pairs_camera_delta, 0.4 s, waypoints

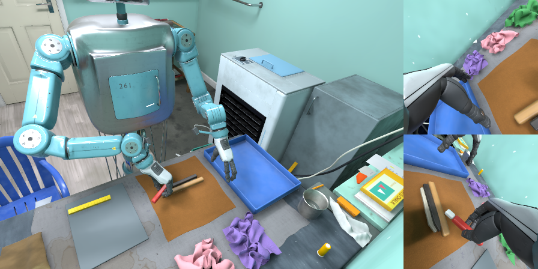R -150 209 871, -10 76 64, 90 34 -27, 12, tips 16 33 124, 20 60 125, 4 60 125. L 77 139 921, -9 77 64, -53 -58 62, 96, tips 15 12 123, 21 -106 124, 4 -106 125. Base. Camera 814, 9 -77 -64

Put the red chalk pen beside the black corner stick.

R: position x=+45 y=-20 z=+41 rotation rx=-2.3 ry=+18.9 rz=+15.5 grip=-12 thumb thumb_x=+0 thumb_y=+19 thumb_z=-6 index index_x=+0 index_y=-11 index_z=-4 middle middle_x=+0 middle_y=-7 middle_z=-3 | L: position x=+0 y=+0 z=+0 | base forward=+0 left=+0 turn_left=+0.0
